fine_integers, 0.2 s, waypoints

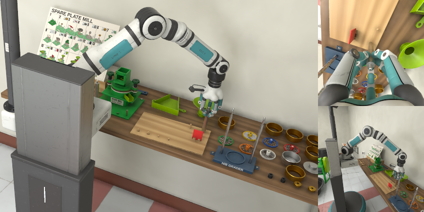R 491 -456 123, 0 0 -100, 86 -51 0, 14, tips 0 -16 146, 14 -4 147, 8 12 147, -9 12 146, -15 -5 147. Base. Camera -1106 -655 1119, 82 22 -53, 34 -93 13
49101,-45638,12344,-27305,-15514,-10,1411,0,-1554,14603,1390,-436,14676,833,1161,14688,-920,1226,14610,-1504,-510,14665,0,0,0

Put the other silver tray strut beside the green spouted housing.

49163,-45606,14313,-27309,-15515,-9,1,0,-347,13942,-444,136,13528,-326,-482,13534,149,-126,13596,319,162,13592,-16,-17,-4
